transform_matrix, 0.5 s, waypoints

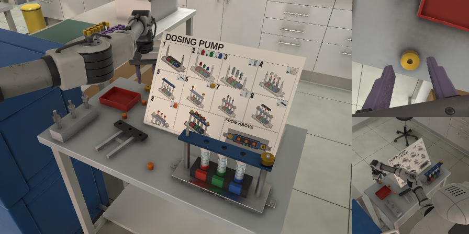R 913 -29 48, -1 -2 -100, -53 85 -1, 45. Base. Camera 167 -597 579, 68 41 -61, 50 -86 -1
matrix: -0.848 -0.529 -0.011 0.913 -0.529 0.848 -0.019 -0.029 0.020 -0.010 -1.000 0.048; gripper: 0.045
base: 0.000 0.000 0.000

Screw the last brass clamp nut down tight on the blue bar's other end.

matrix: -0.848 -0.529 -0.006 0.915 -0.529 0.848 -0.014 -0.030 0.012 -0.008 -1.000 0.017; gripper: 0.020
